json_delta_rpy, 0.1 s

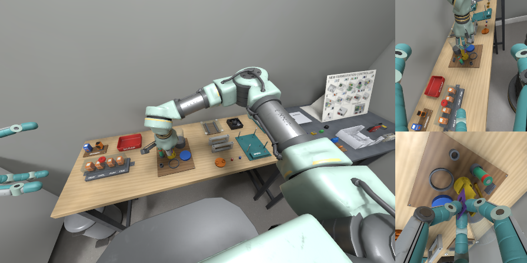R 501 -19 111, 29 -3 -96, 95 -8 29, 8, tips 0 -7 146, 11 8 147, -12 8 147. L 379 278 322, 33 -85 -42, -91 -41 9, 142, tips 0 82 147, 71 -41 147, -71 -41 147. Base. Camera 104 -23 583, 68 -23 -70, -31 -95 0

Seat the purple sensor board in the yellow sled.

{"right": {"position": {"x": 0.0, "y": -0.4, "z": -0.2}, "rotation": {"roll": 0.1, "pitch": -0.5, "yaw": 0.1}, "grip": 0.00}}
